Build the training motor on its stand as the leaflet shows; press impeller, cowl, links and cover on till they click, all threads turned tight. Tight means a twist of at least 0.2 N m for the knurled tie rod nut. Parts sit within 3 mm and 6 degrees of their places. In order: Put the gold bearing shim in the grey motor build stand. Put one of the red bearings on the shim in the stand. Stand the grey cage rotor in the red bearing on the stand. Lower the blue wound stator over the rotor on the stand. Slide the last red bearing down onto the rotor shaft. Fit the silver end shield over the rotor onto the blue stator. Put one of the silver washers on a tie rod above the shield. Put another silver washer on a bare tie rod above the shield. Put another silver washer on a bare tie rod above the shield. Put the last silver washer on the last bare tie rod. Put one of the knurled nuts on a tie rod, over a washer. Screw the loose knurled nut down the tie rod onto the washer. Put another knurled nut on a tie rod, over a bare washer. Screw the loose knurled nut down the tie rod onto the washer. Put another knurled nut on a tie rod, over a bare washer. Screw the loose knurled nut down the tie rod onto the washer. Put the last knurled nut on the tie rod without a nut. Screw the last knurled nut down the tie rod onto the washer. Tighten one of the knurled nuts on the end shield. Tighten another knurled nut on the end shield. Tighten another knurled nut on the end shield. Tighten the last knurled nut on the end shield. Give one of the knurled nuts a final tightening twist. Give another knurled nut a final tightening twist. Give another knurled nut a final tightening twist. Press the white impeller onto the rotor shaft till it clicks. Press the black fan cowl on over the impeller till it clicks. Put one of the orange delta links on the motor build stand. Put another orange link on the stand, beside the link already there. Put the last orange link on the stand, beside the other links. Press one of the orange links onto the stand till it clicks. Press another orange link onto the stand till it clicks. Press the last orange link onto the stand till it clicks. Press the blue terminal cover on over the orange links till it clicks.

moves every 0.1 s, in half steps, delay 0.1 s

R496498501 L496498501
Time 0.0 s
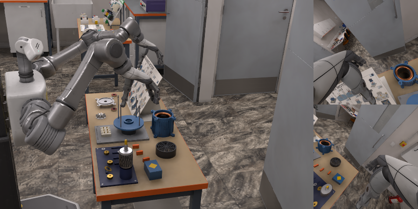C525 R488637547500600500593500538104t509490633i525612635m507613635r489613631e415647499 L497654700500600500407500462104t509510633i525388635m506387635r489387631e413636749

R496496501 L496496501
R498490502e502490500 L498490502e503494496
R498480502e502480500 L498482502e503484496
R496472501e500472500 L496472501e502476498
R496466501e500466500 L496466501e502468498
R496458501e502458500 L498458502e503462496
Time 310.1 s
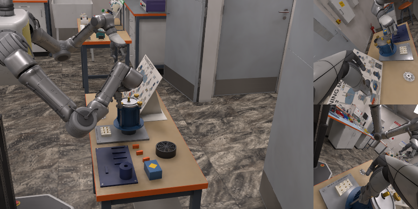C525 R453691655489598515441481578022t515523622i517574623m507547580r489543571e431667559 L451662741500600501422499563018t516473622i517425623m507453580r489457571e362661768

R474498525t501507499
R476498497
R500500451t500499500
R535498422t500498500
R557498443t500497500
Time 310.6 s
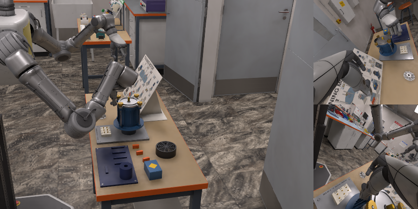C525 R449691656489598515441481578015t516529622i517574623m507547580r489543571e429669559 L451663742499600500422499563018t516473622i517425623m507453580r489457571e362661769

R556498486
R522498519
R483498529
R463498531
R462498535t501506500
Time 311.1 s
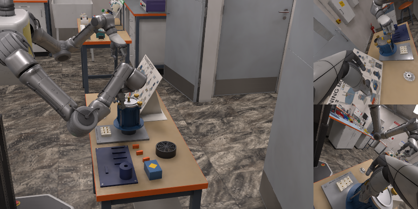C525 R457691652488598515441481578023t515522622i517574623m507547580r489543571e432666558 L451663741499600500422499563018t516473622i517425623m507453580r489457571e362661768

R470498543t501508500
R475500542t501507500
R472498525
R474498498t501506500
R502498451t500501500
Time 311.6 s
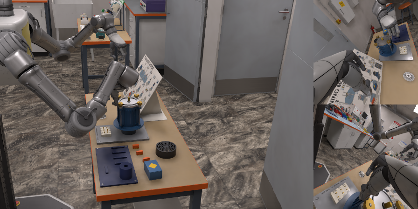C525 R449691660489598515441481579016t516528622i517574623m507547580r489543571e430669562 L451662741499600501422499563018t516473622i517425623m507453580r489457571e362661768

R535498422t500498500e497488456
R557498443t499497500
R556500486
R522498519
R483500529t500499500
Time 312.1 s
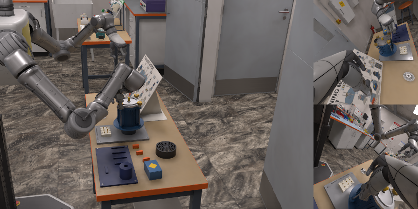C525 R458691649488598516441480578017t516528622i517574623m507547580r489543571e431666556 L451662741500600501422499563018t516473622i517425623m507453580r489457571e362661769

R465498531
R462498535
R468498542t501508499
R475498542t501507499
R472498525
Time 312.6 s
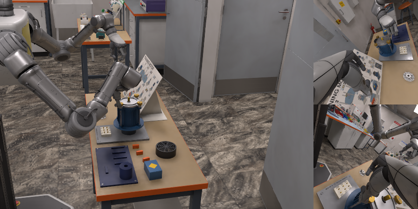C525 R452691657489598515441481579022t515523622i517574623m507547580r489543571e431668561 L451662741500600501422499563018t516473622i517425623m507453580r489457571e362661768

R474498496t501505500
R502498451t500500501
R535498422t500498500
R555498442t500497500
R556500486
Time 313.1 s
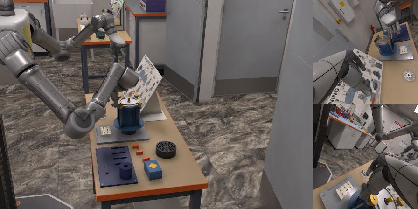C525 R452691652489598515441481578016t516529622i517574623m507547580r489543571e429668555 L451663742499600500422499563018t516473622i517425623m507453580r489457571e362661769

R522498519
R483498529
R465498531
R462498535t501505500
R468498542t501507500
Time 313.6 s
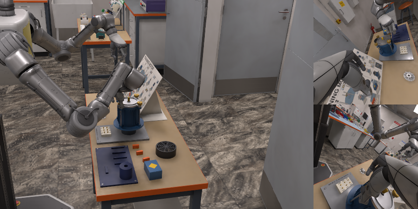C525 R455691653489598515441481578023t515521622i517574623m507547580r489543571e431666558 L451662741499600500422499563018t516473622i517425623m507453580r489457571e362661768

R475498540t501506500
R473498523
R476498497t501504499e488510497
R502498451t500499500
R535498422
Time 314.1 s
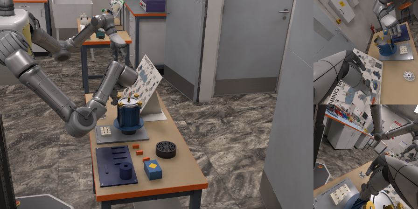C525 R448691659489598515441481578015t516529622i517574623m507547580r489543571e430669561 L451663742499600500422499563018t516473622i517425623m507453580r489457571e362661768

R555498444
R556500488t500499500
R522500519t500499500
R483500529
R465496529
